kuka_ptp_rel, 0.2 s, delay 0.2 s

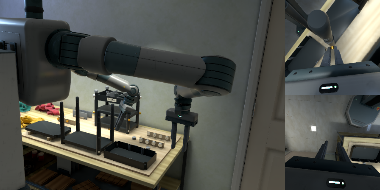R joints 82 71 -106 118 75 -70 -140, 467 -417 1016, 0 0 -100, -16 99 0, 40. L joints 70 11 -101 60 -92 88 20, 602 111 905, -33 19 -93, 51 86 0, 14. Torso joints 915. Base. Camera -410 -917 1511, 75 61 -26, 64 -76 5

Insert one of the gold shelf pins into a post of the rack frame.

L: PTP_REL {A1 -0.02, A2 0.01, A3 0.02, A4 -0.10, A5 0.05, A6 0.04, A7 -0.12}
L: GRIP(25.0)
